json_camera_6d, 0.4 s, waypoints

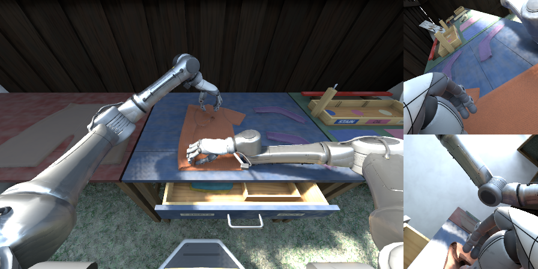R -30 110 557, -59 57 57, -81 -42 -42, 19, tips 16 33 134, 25 68 135, 7 68 135, -11 67 131. L 40 -130 674, 1 70 71, -99 8 -6, 40, tips 14 -23 134, 25 -78 135, 7 -79 135, -11 -79 131. Base. Head 0 45. Camera 1302, 0 -70 -71
{"right": {"position": [-0.030, 0.110, 0.557], "rotation": [0.000, 0.710, -0.704, -0.807, -0.415, -0.419], "gripper": 0.019, "thumb": [0.016, 0.033, 0.134], "index": [0.025, 0.068, 0.135], "middle": [0.007, 0.068, 0.135], "ring": [-0.011, 0.067, 0.131]}, "left": {"position": [0.040, -0.130, 0.674], "rotation": [0.101, 0.708, -0.699, -0.995, 0.082, -0.060], "gripper": 0.040, "thumb": [0.014, -0.023, 0.134], "index": [0.025, -0.078, 0.135], "middle": [0.007, -0.079, 0.135], "ring": [-0.011, -0.079, 0.131]}, "base": [0.000, 0.000, 0.000], "head": [0.002, 0.786]}

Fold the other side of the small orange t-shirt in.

{"right": {"position": [-0.004, 0.110, 0.557], "rotation": [0.000, 0.709, -0.705, -0.807, -0.416, -0.418], "gripper": 0.019, "thumb": [0.016, 0.032, 0.134], "index": [0.025, 0.069, 0.135], "middle": [0.007, 0.069, 0.135], "ring": [-0.011, 0.070, 0.131]}, "left": {"position": [0.040, -0.130, 0.674], "rotation": [0.101, 0.708, -0.699, -0.995, 0.082, -0.060], "gripper": 0.040, "thumb": [0.014, -0.023, 0.134], "index": [0.025, -0.078, 0.135], "middle": [0.007, -0.079, 0.135], "ring": [-0.011, -0.079, 0.131]}, "base": [0.000, 0.000, 0.000], "head": [-0.001, 0.784]}
